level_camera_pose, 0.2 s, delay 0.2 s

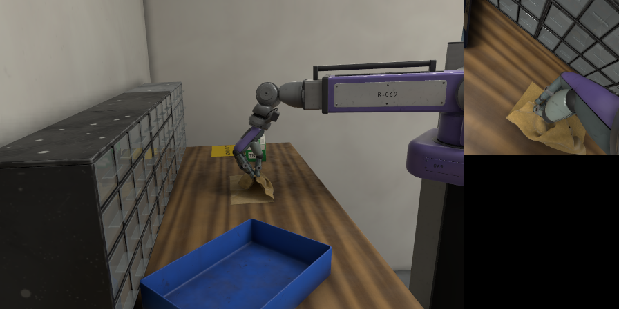R 51 344 992, 27 96 -9, -96 26 -10, 0, tips 16 40 123, 21 53 121, 5 50 124, -12 47 120, -28 50 106. Camera 423, -1 28 96, 100 3 0
R513586498527596491404526490000t500500500i500500500m500500500r500500500l500500500

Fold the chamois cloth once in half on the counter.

R506592496507599492400506493000t502519492i499492497m500492496l500501500
